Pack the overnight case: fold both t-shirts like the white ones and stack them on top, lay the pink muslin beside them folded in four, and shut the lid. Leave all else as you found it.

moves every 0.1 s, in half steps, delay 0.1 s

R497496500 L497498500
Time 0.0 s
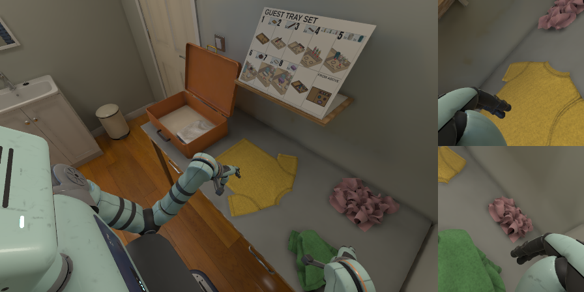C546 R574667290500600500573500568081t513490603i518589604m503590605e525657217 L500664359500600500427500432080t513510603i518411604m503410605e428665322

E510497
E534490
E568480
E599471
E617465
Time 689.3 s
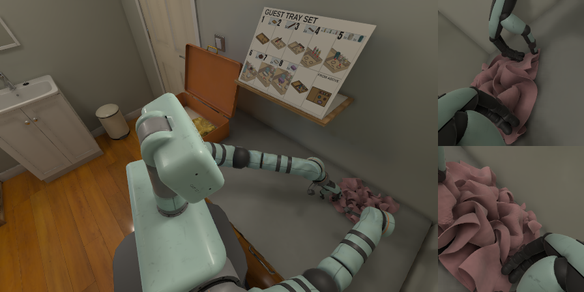C546 R632705333501600500585499553022t513523605i518557605m504556605e555662275 L607704363507600498403507522029t513482604i518440606m503440605e510657385

Rt502525491i499484495m500491497 L500502500t502480495i500514496m501507498
R498504499t504533483i499477490m500488495 Lt503468488i499520493m501511496
Rt504526485i499480491m500490496 L499500502i499516494m500510497
Rt503519488i499483492m500493497 Lt503480489i499514494m500510497
R495500498t499487507i499504503m500503504 L498498499t499513507i501495504m500498504
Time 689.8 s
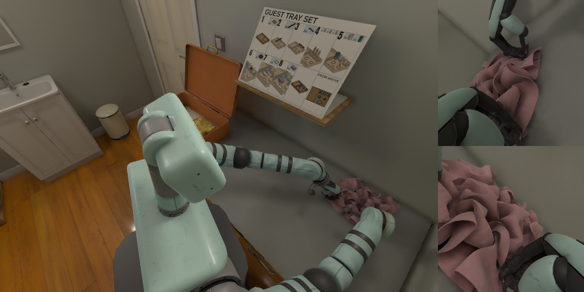C546 R633706333500600500585500553000t513544597i519546602m503545601e555662275 L608705363507600498403507522000t513459598i517454602m504451601e510656384

Ri499503503 L500498500t500512507m500498504
R497502497t500491506i499502502m500501503 Lt500509506i504497503m500499503
Rt501499502i500499501m500497501 Lt500500502i502501501m500503501
Rt500503501i500498501m500496501 L502502501t500497501i501503501m500504501
Rt500504500i500498501m500495500 Lt500495500i500504500m500504500
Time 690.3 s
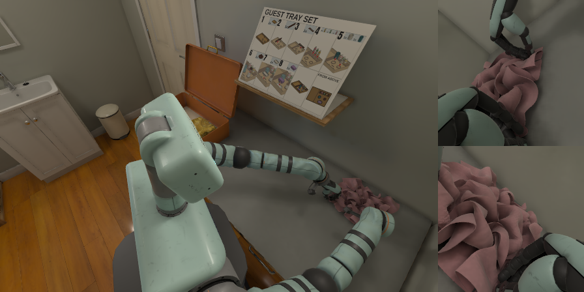C546 R632705333501600500585499553000t512534604i518546605m503546605e555661275 L608705363507600498403507522003t513469605i518452605m504452605e511656384

Rt500505500i500496501m500494500 Lt500493500i500505500m500505500
Rt500506500i500495500m500494500 Lt500492499i500506499m500505500
Ri500495499m500499499 Lt500492499i500505499m500505500
Rt501507498i500497499m500498499 Li500505499m500505500
Rt503523491i498486494m501491496 Lt500491497i499504499m500503499
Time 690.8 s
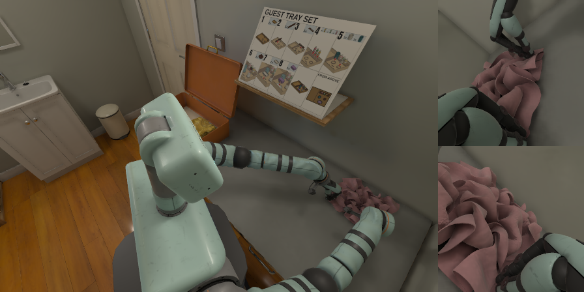C546 R632705334501600500585499553000t512536606i518542606m503541605e556661275 L608704363507600498403507522000t513466606i518457605m504459606e511655384

Rt505536481i497478488m502486493 Lt502478492i498512495m500506497
Rt507543472i496473483m502485491 Lt504464482i497521489m501511493
Rt508541473 Lt507457473i496527483m502514491
Rt508538474m502487492
Lm502513492
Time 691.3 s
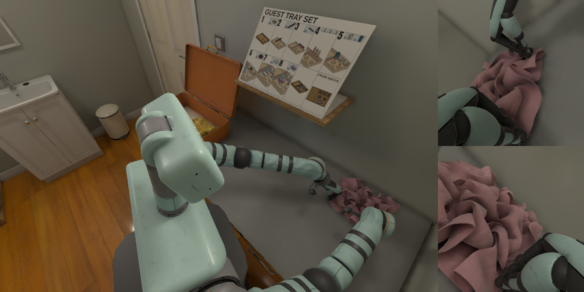C546 R633705334500600500585500553000t511542604i518539604m503538604e556661275 L608705363507600498403507522000t511457604i518461605m503462605e511655384

Lt508465475
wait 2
Lt508469477m502512492
Rt508536475 Lt508472479i496522485m501507495
Lt508474481i496522486m501507496
hold
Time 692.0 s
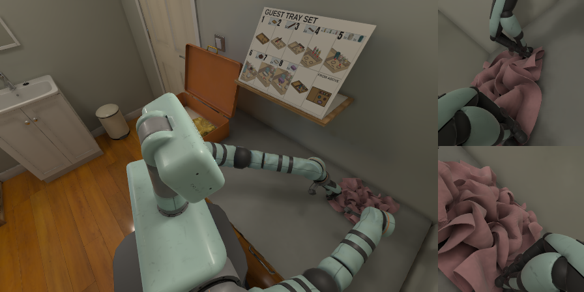C546 R633705334500600500585500553000t512543603i518539604m503537604e556661275 L608705363507600498403507522000t511448600i518464603m504468601e511656384

hold
R497498497t507534477i496477485m502489492 L496492498i496522485
R500494496502502501500t505523488i497484492m501494496 L494484499
R500492496503502499500t502500498i499500499m500505500 L494480499
R497490497502500496500t501494502i500502501m500504501 L492480499
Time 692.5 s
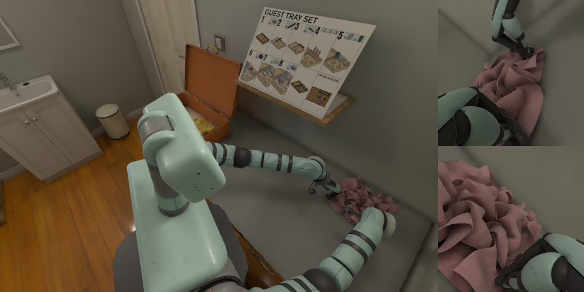C546 R633705333500600501585499553000t512544603i518540605m503537605e555662274 L608703363507600498403507522000t511449600i518464603m504468602e510656385

R495492496t501489501i500507501m500509501 L492482499i496521486
R497494497501500498500t501491502i500502500m500504501 L494484499
R499496497501500498500t501486501i500508500m500510500 L494488499
R499496497501500498500t501493502i500503500m500504501 L494490499t502515505i500495502m499490504
R496496498501500498500t501488502i499507500m500509502 L494490499
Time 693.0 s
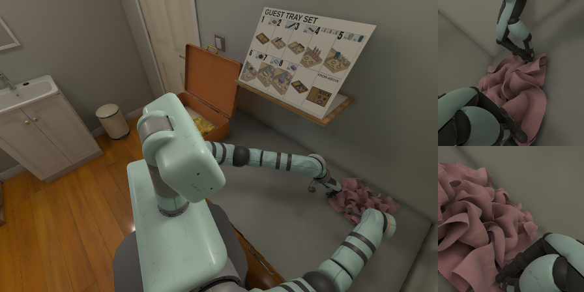C546 R633704332502600502585497553000t512539603i519546606m503543603e555663273 L606700363507600498403507522000t511449600i518463603m504468602e510656386

R496496498501500498500t500495501i499502499m500503501 L495488498t502513504
R496498498501500498500t500491500i499507499m500508500 L492484499t502505502i499503499m500493503
R496500498501500498500t500489500i500509500m500510500 L490482498t502504502i500504498m499493503
R498504499 L490482498t501507504i500502498m499492503
R498504499i500505500 L492484499t500509504i500500498
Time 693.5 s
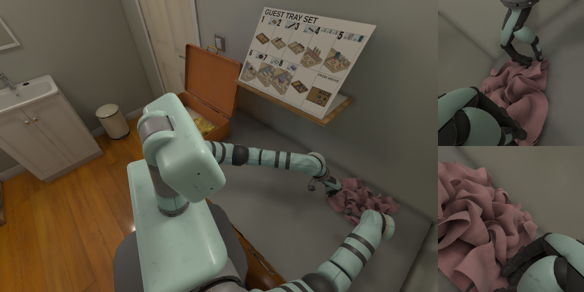C546 R633705332504600502585495553020t513523604i518556605m503556605e554664272 L605696363507600498403507522000t511452601i519461604m504466601e508656388

R496502500 L494490499t500510504i500498499m499492503
Lt500513504i501497500m498492503
Rt501497501 Lt499512504
R498500499t501496501 Lt499511504i501498501
Rt501495501
Li501498501
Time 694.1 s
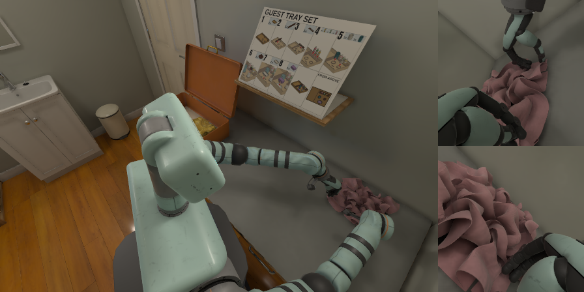C546 R633705332504600502585495553023t512522604i518558605m503558605e554664272 L604695363507600498403507522000t511452602i519460603m503464601e508656389

Rt501495501 Lt498511503i501498501
Li502498501
Rt501495501
Rt501495501
R496502498 Lt497507502i501500500
Rt501495501 L498498499501502498500t497508503
L499498497503506499500t497510503i501497501m499492503
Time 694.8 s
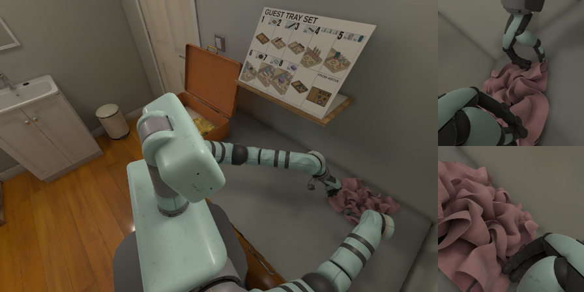C546 R633705332504600502585495553024t512521604i518558605m503558605e554664272 L604695363507600498403507523000t512453602i521460603m503463601e508657389

L502496496503512499500t497517504i501491502m498488503
Rt502494501 L502496495503518497500t496518503i502490502
L502498496505518498500t496517503i501492501m500490502
L503498497505518498500t498512501i500494500m500494501
L504500495503520497500t500507500i498496500m501495500
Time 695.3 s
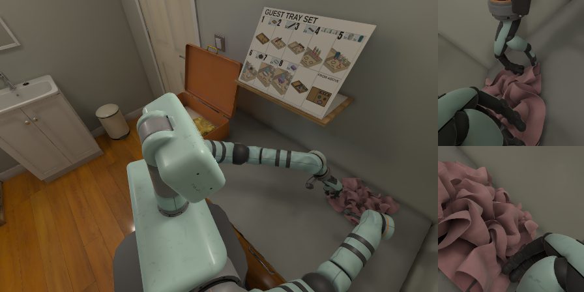C546 R633705332504600502585495553024t513521604i518558605m503558605e554664272 L605696362508600501407507536006t509469605i522451605m502451603e509655389

L504500495503520497500t501505500i498496501m501496501
L503500497503518497500t502505500i499495501m501495501
Rt501494501 L503500497505518498500i499496500
L503500497505518498500t502505500i499495500m500495501
L503502497503520497500t501503500i498497500
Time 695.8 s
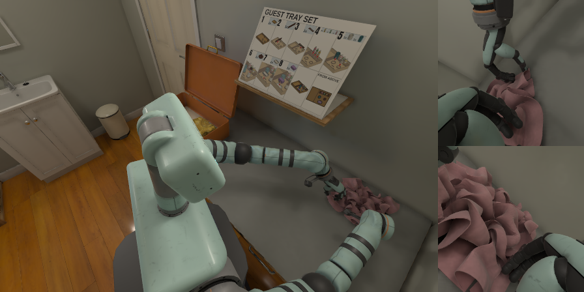C546 R633705332504600502585495553025t513520605i518558605m503558605e554664272 L607697361511599504416507554021t511478605i520444605m503444605e512652386

L503504497505522498500t501505500i499496500m500495500
L504504495510522498500t501502500i499497500m500497500
L504508495511524496500t501505500i499495500m500496500
L504510495510524498500t501502500i499498500m500498500
L506514501508520497500t501505500i499496500m500496500e523480473
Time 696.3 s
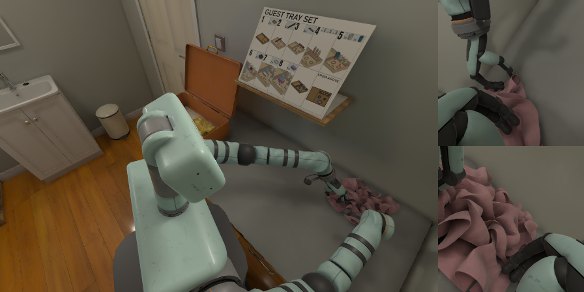C546 R633705332504600502585495553025t513520605i518558605m503558605e554664272 L609699360515599508429505570031t512482605i518438605m503438605e515650383

L505518502505516498500t500504500i500496500m500496500e522480470
Rt500495500 L503518503504510500500i500497500e521480468
L501514503e516478470
L497508501e510484478
L496502500m501500500
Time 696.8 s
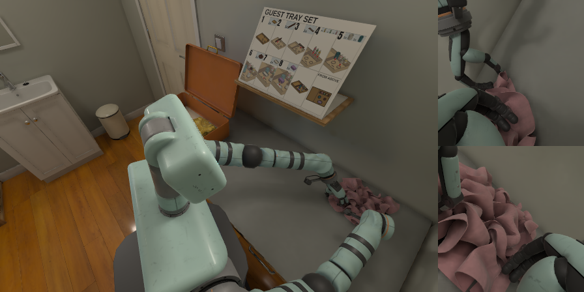C546 R633705332504600502585496553026t513520604i518558605m503558605e554665272 L611704361517598510436503577039t512487605i518435605m503434605e520645376

Rt500496501
Rt500499500
Rt500506499i500496499m500498499
Rt501512498i500493499m500496499 Lm500501501
Rt501513497i500493498m500496499 L494500499
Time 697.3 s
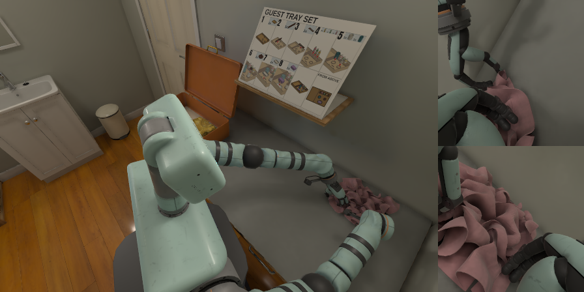C546 R633705332504600502585496553023t513521604i518556605m503557605e554664272 L611705361517598510436503577040t512487605i518435605m504434605e521643374

Ri500495499m500497500 L494502499
Rt500503500i500498500m500498500 Lt501500499
Rt499498501i500501501
Rt499496502
hold
Rt499495502m500499501 Lt501500501
Ri500501501
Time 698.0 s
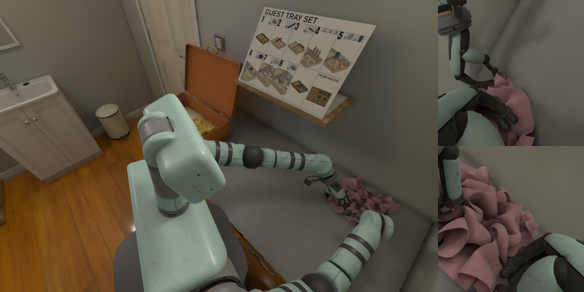C546 R633705332504600503585495553009t513530603i518551604m503553604e554665272 L612705361517598510436503577040t512487604i518435605m504435606e521643374

hold
Lm500500499
Rm500499500 Lt502500500
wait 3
Lt501498500i500501500
Lt501486498i500509499m500504500
Lt502475494i500516497m500507499
Lt503471492i499519496m500509498
Lt502484495i500513497m500508499
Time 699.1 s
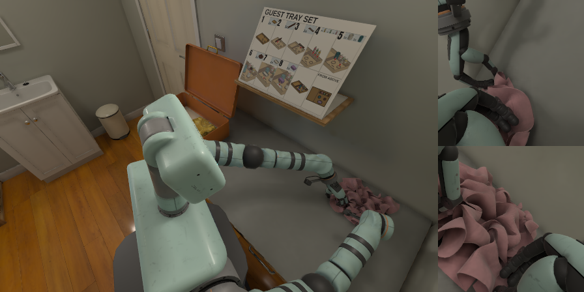C546 R633705332504600503585495553010t513529603i518552605m503551605e554664272 L611705361517598510436503577024t513476603i518441604m504438604e521643374

Lt500498501i500504500
Lt499504503i500500501
Lt499507503i500498501m500500501
Lt499512503i500493502m500496501
Lt499516503i500489502m500494501
